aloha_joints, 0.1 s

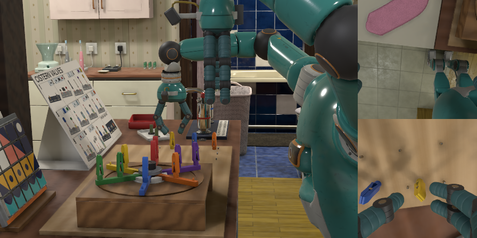R joints 127 102 -104 92 106 -86 23, 473 -489 75, -1 0 -100, 99 -17 -1, 30, tips 0 -24 145, 12 22 147, -12 23 146. L joints 169 94 -97 108 -48 116 -35, 345 296 324, 0 0 -100, 0 -100 0, 126, tips 0 75 145, 12 -74 147, -12 -74 147. Torso joints 392. Base. Camera 353 1223 466, 6 -98 -20, -100 -6 -2
[2.949, 1.639, -1.696, 1.885, -0.839, 2.025, -0.614, 1.00, 0.000, 0.075, 0.145, 0.012, -0.074, 0.147, -0.012, -0.074, 0.147, 2.219, 1.786, -1.815, 1.609, 1.853, -1.492, 0.400, 0.23, 0.000, -0.024, 0.145, 0.012, 0.022, 0.147, -0.012, 0.023, 0.146, 0.392, 0.000, 0.000, 0.000]

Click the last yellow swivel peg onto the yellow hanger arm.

[2.949, 1.640, -1.696, 1.885, -0.839, 2.025, -0.614, 1.00, 0.000, 0.075, 0.145, 0.012, -0.074, 0.147, -0.012, -0.074, 0.147, 2.197, 1.785, -1.821, 1.617, 1.850, -1.463, 0.401, 0.17, 0.000, -0.020, 0.145, 0.012, 0.017, 0.147, -0.012, 0.019, 0.146, 0.392, 0.000, 0.000, 0.000]
